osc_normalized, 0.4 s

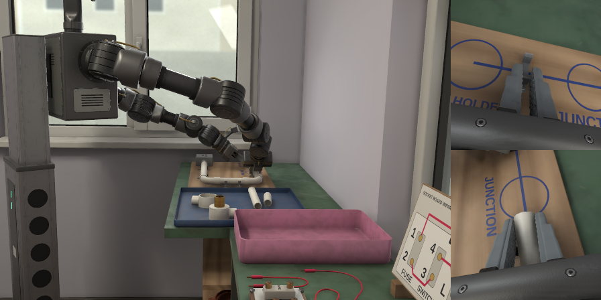R 709 -170 32, 41 66 -63, 85 -53 0, 23. L 773 -39 32, 68 -46 -57, -55 -84 2, 10. Base. Camera -471 -1661 437, 56 81 -17, 82 -57 2

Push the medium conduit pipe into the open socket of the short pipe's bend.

[0.031, 0.064, 0.033, 0.018, -0.009, -0.006, 1.00, -0.065, -0.084, 0.000, 0.000, -0.003, -0.029, 1.00, 0.000, 0.000, 0.000]
